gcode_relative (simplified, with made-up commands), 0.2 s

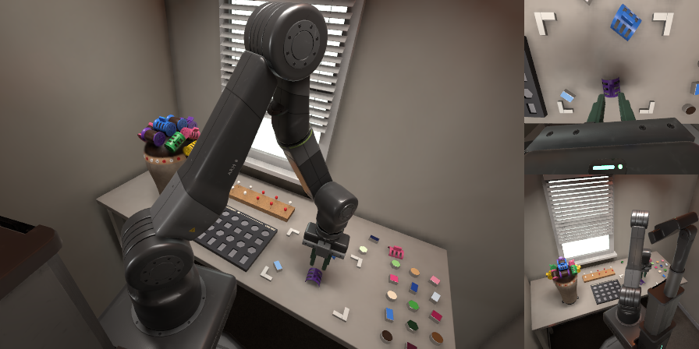R 284 -333 76, 0 0 -100, -15 -99 0, 24. Base. Camera -203 -259 672, 81 19 -56, 26 -96 6

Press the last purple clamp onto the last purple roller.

G91 G1 X0.3 Y0.7 Z-0.3
